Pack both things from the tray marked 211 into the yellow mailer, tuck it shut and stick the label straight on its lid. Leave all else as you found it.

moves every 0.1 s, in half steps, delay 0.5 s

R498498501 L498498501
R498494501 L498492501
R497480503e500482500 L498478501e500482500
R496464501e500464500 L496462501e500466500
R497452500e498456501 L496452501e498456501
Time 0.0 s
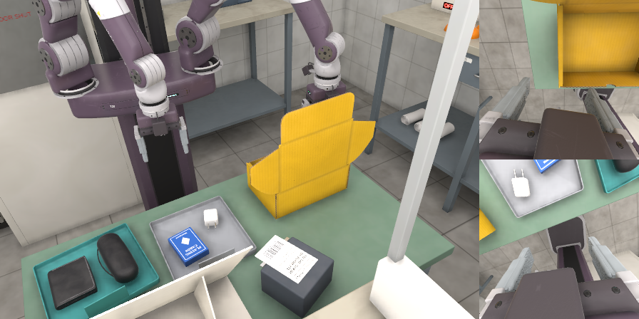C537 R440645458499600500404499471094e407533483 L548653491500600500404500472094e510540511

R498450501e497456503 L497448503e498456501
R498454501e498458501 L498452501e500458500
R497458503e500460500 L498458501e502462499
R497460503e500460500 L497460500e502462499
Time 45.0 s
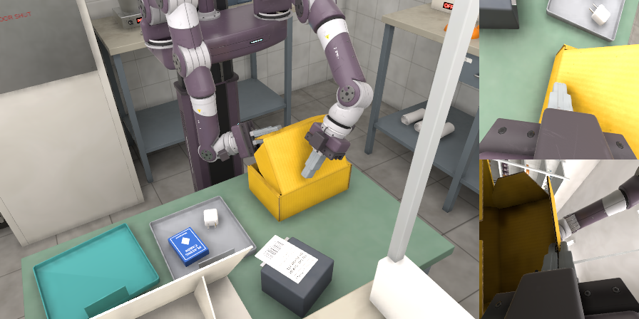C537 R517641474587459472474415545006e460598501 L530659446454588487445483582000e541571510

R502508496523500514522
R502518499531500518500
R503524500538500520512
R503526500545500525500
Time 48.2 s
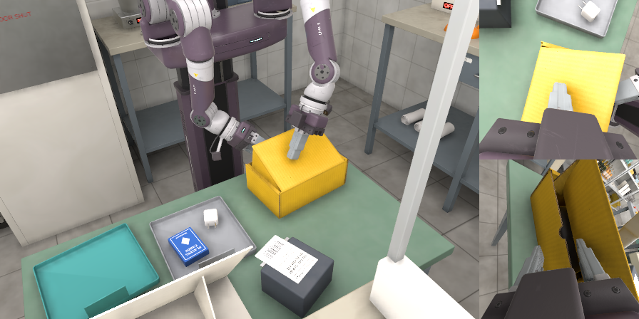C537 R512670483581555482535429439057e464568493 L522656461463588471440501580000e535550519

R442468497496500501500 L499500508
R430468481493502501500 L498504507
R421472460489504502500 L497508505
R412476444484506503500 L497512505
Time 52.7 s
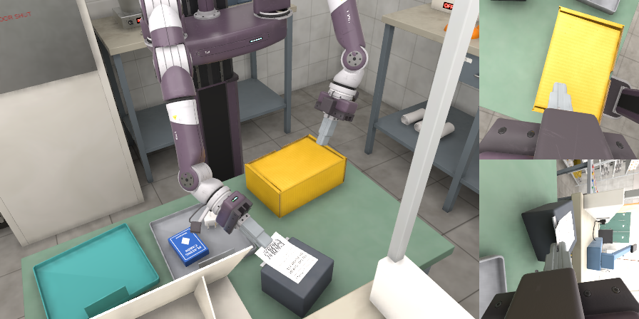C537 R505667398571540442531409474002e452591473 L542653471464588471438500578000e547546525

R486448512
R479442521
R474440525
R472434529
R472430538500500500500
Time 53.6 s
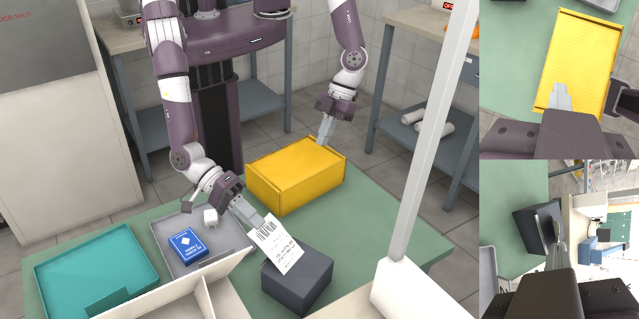C537 R500651402570542442532409473000e449568475 L542653470464588471438500578000e547545525

R495492602503514500500
R495494602503516500500
R498494602501516502500
R504496602501514502500e538478547 Le498502501
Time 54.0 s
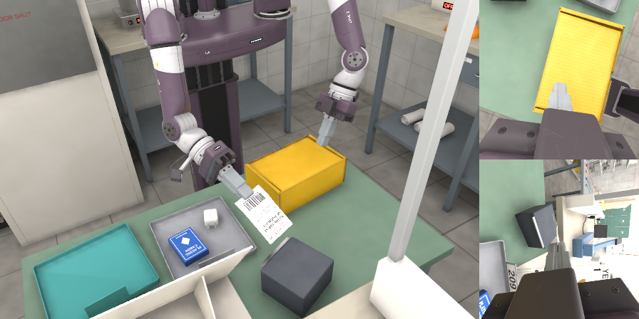C537 R495641417565543438531410470000e450554485 L542653470464588471438500578000e547545525

R520498599501512502500
R539502591501510502500
R558510579501506502500
R573512566
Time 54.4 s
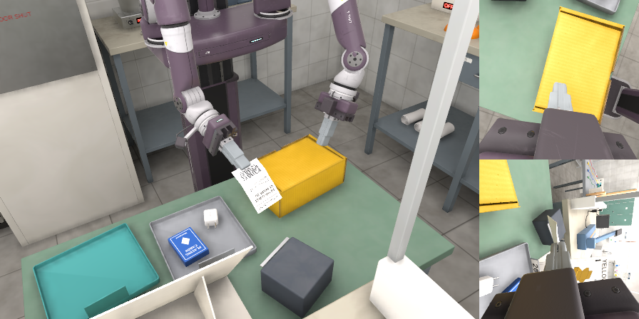C537 R494640439557545431528411465000e454546497 L542653470464588471438500578000e547545525

R581514557
R580514550500500497500
R564512540
R542506527
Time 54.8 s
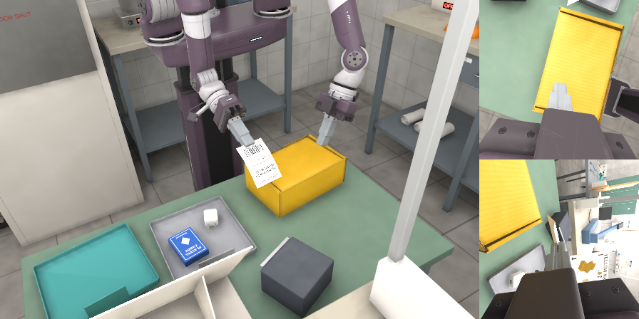C537 R499640460550547427527412461000e467545509 L542653470464588471438500578000e547546526

R520502514
hold
hold
hold
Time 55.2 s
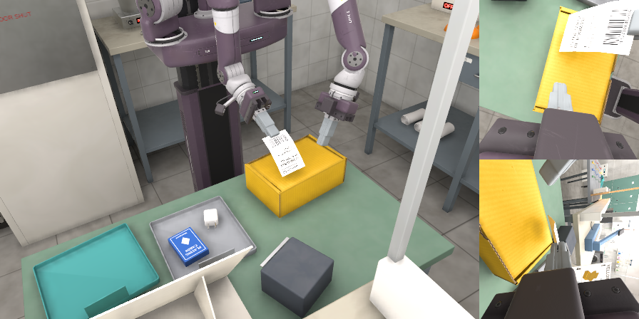C537 R516643471549546426526411461000e480549519 L543653470464588471438500578000e547546526

hold
hold
hold
R497498500
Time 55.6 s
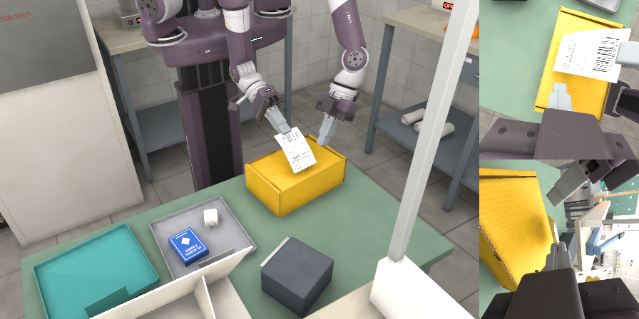C537 R521644474549547426526411461000e482549521 L543653470464588471438500578000e547546526

hold
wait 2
R496512498500498500500
R493528492500496500500
R492534497
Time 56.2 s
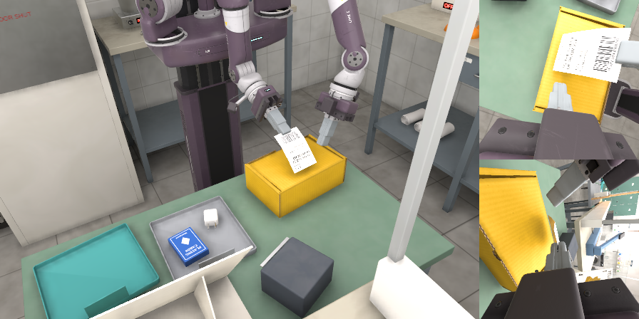C537 R521644473549547427526412461000e481549521 L543653470464588471438500578000e547546526

R492534507 L496500498
R492532512 L482502492
R491534513 L469506482500498500500
R489534515 L455510473
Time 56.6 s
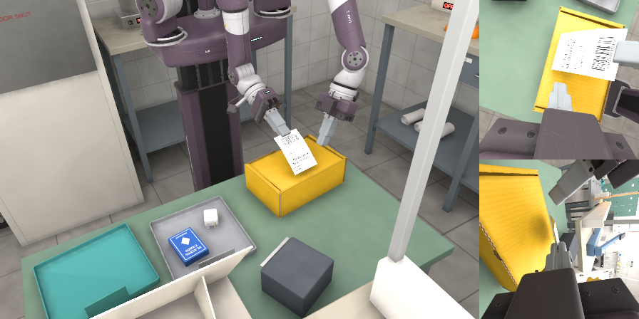C537 R520647472550547427527412462000e482552519 L543653470464588471438500578000e547546526

R491532511 L446514465498498501500
R494526508 L448520468
R495518507 L459526474
R497508505 L471526482
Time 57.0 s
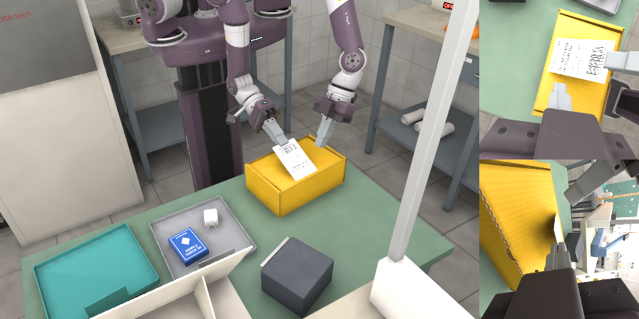C537 R519654474551547427526412462000e483558519 L540654469464588471437500578000e546546525

L484526490
L493522498
L498516501
L500508503500498500500
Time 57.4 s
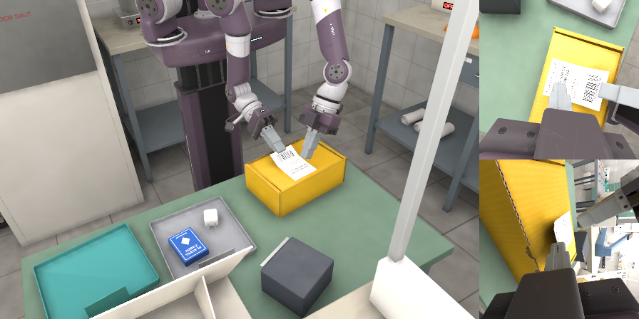C537 R517661475551547427526412462000e484566519 L529659461464588470437500577000e539552519

L500504500
R498498501
hold
R498498501500500500514
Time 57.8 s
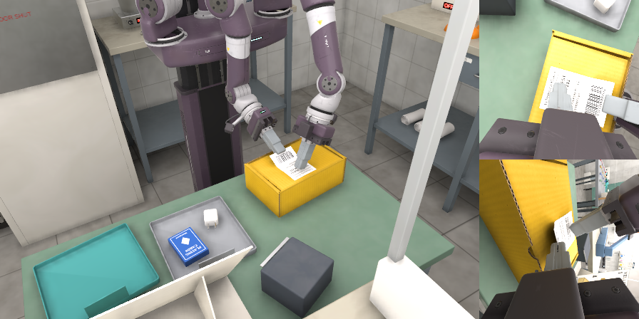C537 R517662476551547427526412462000e484566520 L527664460464588470437500577000e538556518

R498496501 L498504501500502500500
R500492503500502500500
hold
R497494505
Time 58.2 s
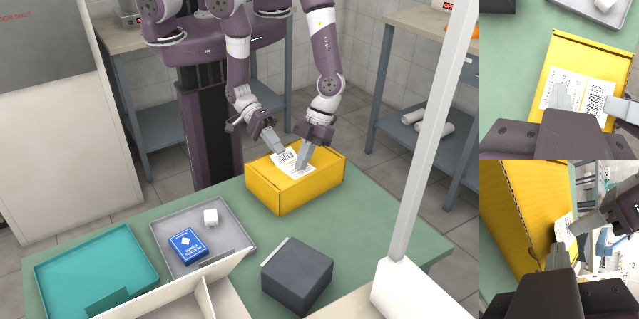C537 R517662476551547427527412462000e484566519 L527664460464588470436500577000e538557517

R483490514
R469482522500500500513 L498502501
R451472498 L494492505
R432468467500500500512 L489484512
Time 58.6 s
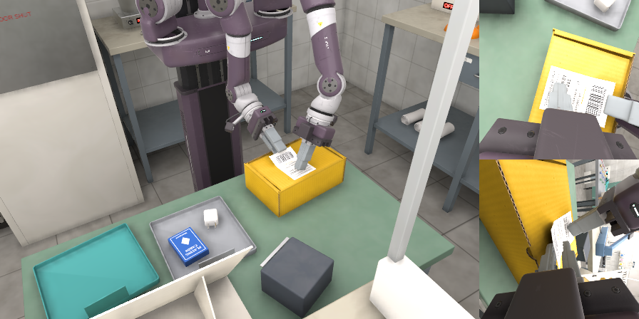C537 R518661476550547427526412461014e485565520 L527664460463588470437500577000e538557517

R420464447 L481486524
R418460442497500500513 L476498534
R416462443 L483510526
R416462443500502500513 L494516511
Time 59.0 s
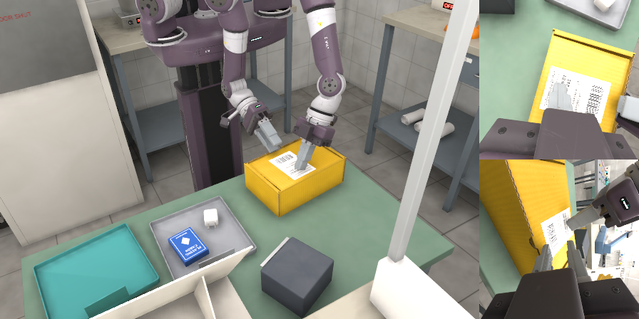C537 R511657478550547427527412461027e482561520 L527664460463588470437500577000e537557517

R419462443500502500500 L500512503
R424464446497500500505 L501502502
R441474459 L497492505
R461482473500502500500 L492484512
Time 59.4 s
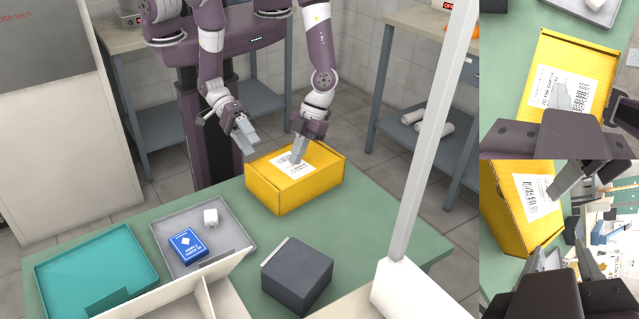C537 R494649466550547428527412461052e466553505 L523663465464588470437500577000e535554520

R481488487 L485486526
L479498537e484492522
L485510526
L494516511
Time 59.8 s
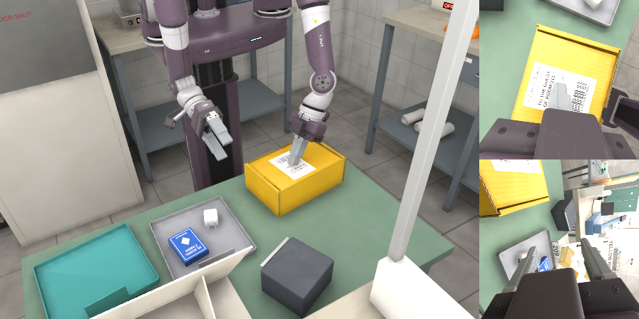C537 R478642454551547427526412461070e448547497 L522664466464588470437500577000e535554520

L500512503
L501504502
L498492507
L493484514
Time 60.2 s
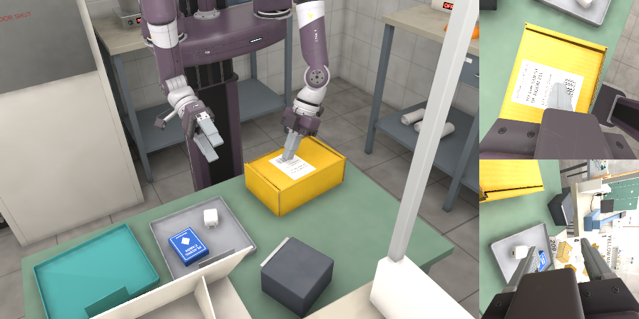C537 R476641453550547427526412461070e445545497 L519664471464588470437500577000e533553523

L483486526
L478498535
R498498504 L485510526
Re506500476 L495516510e497508503
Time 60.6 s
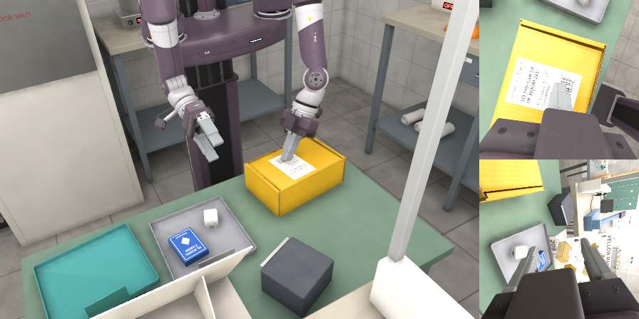C537 R476641452550547427526412461070e446545497 L518664472463588470437500577000e533553523

L498514501e500514500
Le500506503
hold
hold
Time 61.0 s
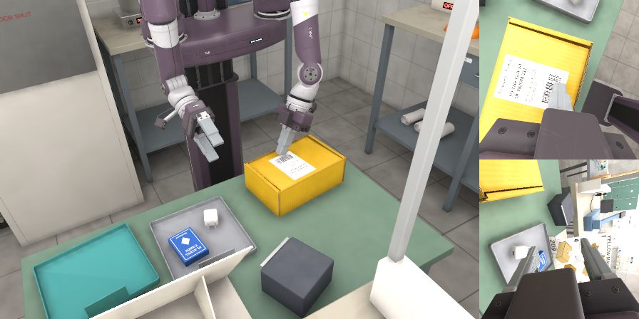C537 R475641453550547427526412461070e446545497 L515664477464588470436500577000e531551526

hold
hold
hold
hold
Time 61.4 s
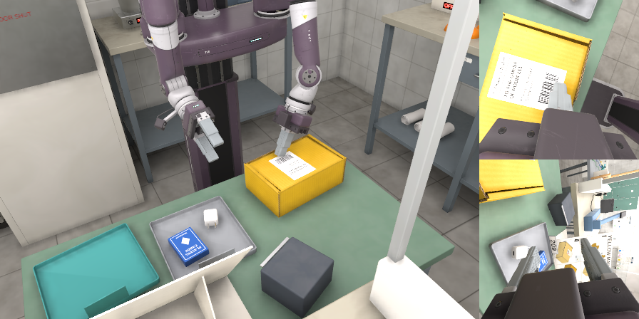C537 R476641453550547427526412461070e446545494 L515665477464588470437500577000e531552526

R503498500
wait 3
L501480502
L504456505500500500515
L514440519
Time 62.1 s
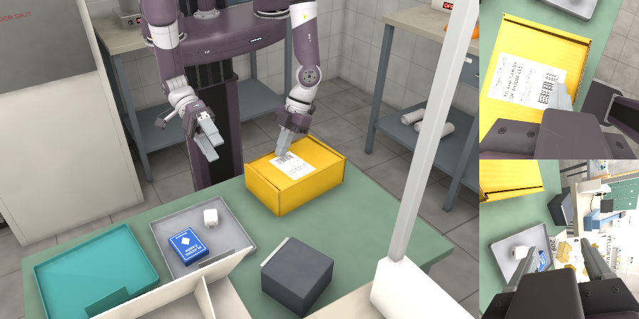C537 R476641452550547427526412461070e446545494 L515665477464588470437500577000e531552526

L528436539500502500526
L543438556
L552440563502500499521
L555442566
L552446563500500500510
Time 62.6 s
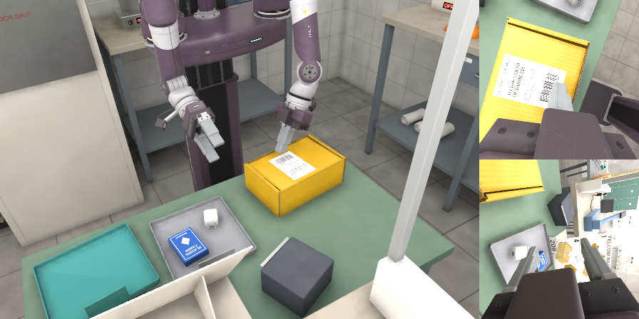C537 R476641452550547427526412461070e446545494 L516659477464588470437500577015e531545529

L540456550
L527470535503502500500
L513486518
hold
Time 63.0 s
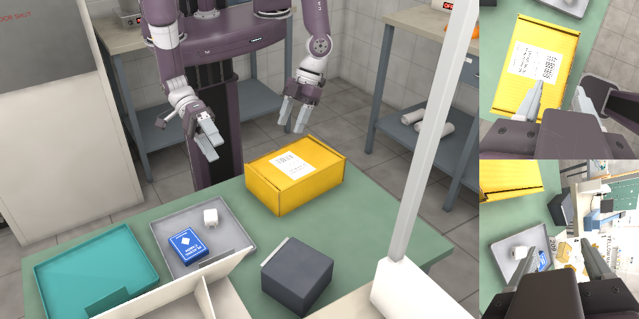C537 R476641452550547427526412461070e446545494 L524647488464588470437501577060e535534537

L500498503
hold
hold
hold
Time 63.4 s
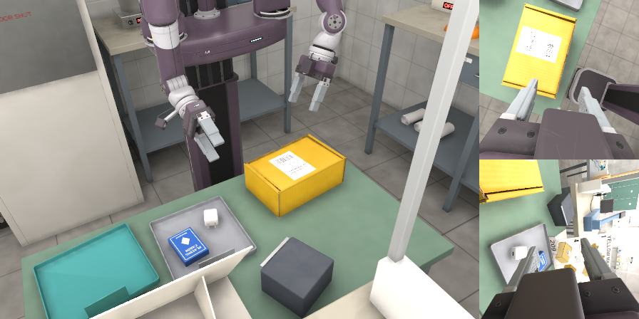C537 R476641452550547427526412461070e446545494 L533637498464588470437501578070e540525546

L501498504
hold
hold
hold
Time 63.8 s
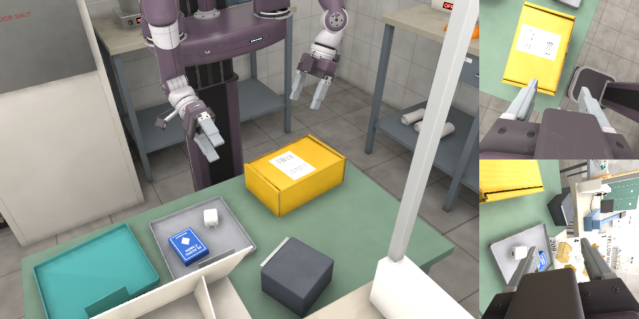C537 R476641452550547427526412461070e446545494 L533637499463588470437500578070e540525546

hold
hold
hold
hold
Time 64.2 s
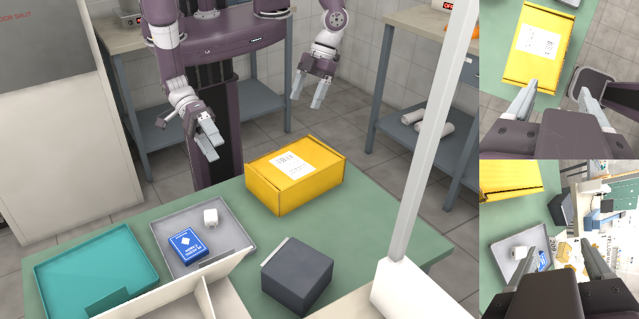C537 R476641452550547427526412461070e447545494 L534637499463588470437500578070e540525546

hold
hold
hold
hold
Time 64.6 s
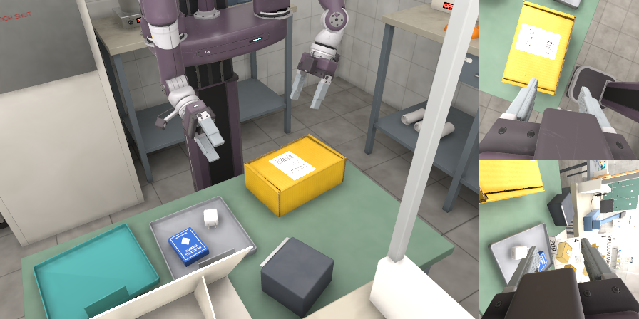C537 R476641452550547427526412461070e446545494 L534637499464588470437500578070e540525546

hold
hold
hold
hold
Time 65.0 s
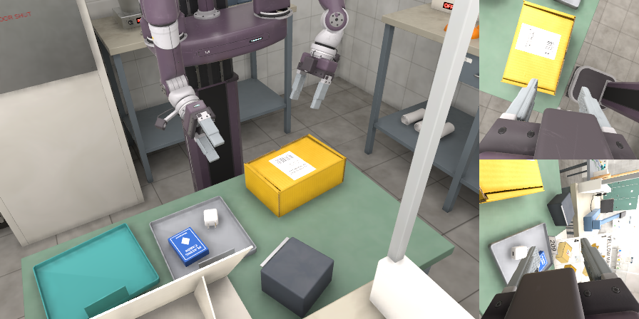C537 R476641452550547427526412461070e446545494 L534637499464588470437500578070e540525546

done
